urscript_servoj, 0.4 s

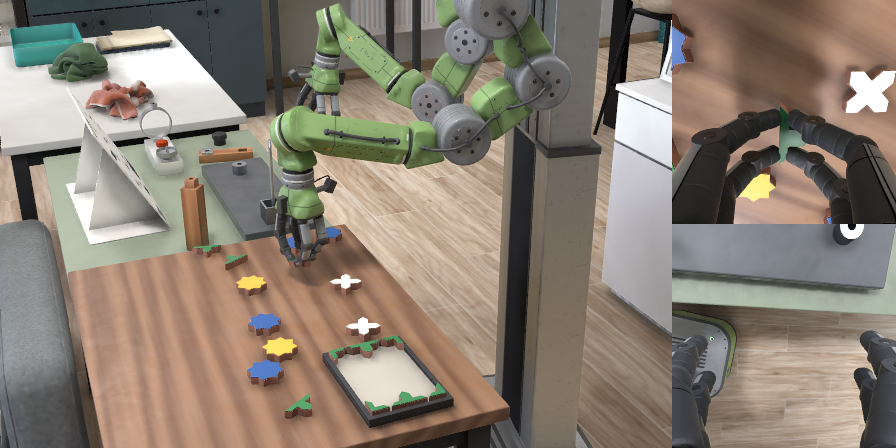R joints 39 -32 49 109 120 152 153, 334 -382 129, 19 -8 -98, 27 -95 13, 126, tips 18 -74 147, 18 74 147, -18 74 147, -18 -74 147. L joints -1 -33 76 59 135 127 80, 438 187 52, 1 -1 -100, -55 84 -1, 2, tips 18 9 145, 18 -9 145, -18 -10 145, -18 9 145. Torso joints 730. Base. Camera 589 1823 852, -12 -90 -41, -99 15 -3
servoj([0.6744, -0.5652, 0.8638, 1.9049, 2.0898, 2.6592, 2.6671]) # right
rq_move(0) # right
set_thumb([0.018, -0.074, 0.147]) # right
set_index([0.018, 0.074, 0.147]) # right
set_middle([-0.018, 0.074, 0.147]) # right
set_ring([-0.018, -0.074, 0.147]) # right
servoj([-0.0248, -0.5736, 1.3210, 1.0335, 2.3606, 2.2181, 1.3892]) # left
rq_move(250) # left
set_thumb([0.018, 0.009, 0.145]) # left
set_index([0.018, -0.009, 0.145]) # left
set_middle([-0.018, -0.010, 0.145]) # left
set_ring([-0.018, 0.009, 0.145]) # left
set_torso([0.730])
set_base([0.000, 0.000, 0.0000])

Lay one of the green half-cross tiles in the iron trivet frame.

servoj([0.2488, -0.6240, 1.4632, 0.9433, 2.3536, 2.2272, 0.6944]) # left
rq_move(255) # left
set_thumb([0.018, -0.003, 0.139]) # left
set_index([0.018, 0.009, 0.136]) # left
set_middle([-0.018, 0.009, 0.136]) # left
set_ring([-0.018, -0.010, 0.136]) # left
set_base([0.000, 0.000, -0.0001])
